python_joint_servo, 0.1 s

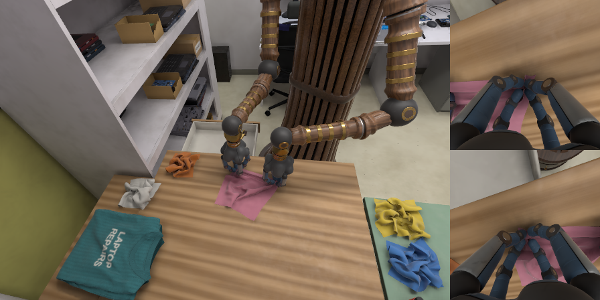R joints -50 16 31 80 -8 -93 -46, 587 7 800, 0 0 -100, 42 91 0, 13, tips 0 -8 180, 20 1 179, 0 24 179, -15 3 179. L joints 75 30 -111 101 28 -89 13, 509 194 799, -1 0 -100, -90 44 0, 12, tips 0 11 179, 16 -1 179, 0 -20 177, -14 -2 179. Torso joints 543. Base. Camera 1010 542 1699, -38 -55 -74, -74 66 -11
right.servo_j([-0.874, 0.271, 0.543, 1.398, -0.142, -1.627, -0.800])
right.gripper.move(0.013)
right.move_thumb(0.000, -0.008, 0.180)
right.move_index(0.020, 0.001, 0.179)
right.move_middle(0.000, 0.024, 0.179)
right.move_ring(-0.015, 0.003, 0.179)
left.servo_j([1.304, 0.529, -1.935, 1.755, 0.496, -1.553, 0.222])
left.gripper.move(0.012)
left.move_thumb(0.000, 0.011, 0.179)
left.move_index(0.016, -0.001, 0.179)
left.move_middle(0.000, -0.020, 0.177)
left.move_ring(-0.014, -0.002, 0.179)
torso.move(0.543)
base.move(0.000, 0.000, 0.000)

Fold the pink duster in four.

right.servo_j([-0.873, 0.272, 0.543, 1.390, -0.141, -1.621, -0.802])
right.gripper.move(0.000)
right.move_thumb(0.000, 0.006, 0.171)
right.move_index(-0.001, 0.000, 0.168)
right.move_middle(0.000, 0.003, 0.168)
right.move_ring(0.008, 0.000, 0.167)
left.servo_j([1.303, 0.528, -1.936, 1.750, 0.494, -1.547, 0.221])
left.gripper.move(0.000)
left.move_thumb(0.000, -0.004, 0.169)
left.move_index(-0.006, 0.000, 0.165)
left.move_middle(0.000, 0.000, 0.166)
left.move_ring(0.010, 0.000, 0.164)
base.move(0.000, 0.000, 0.001)
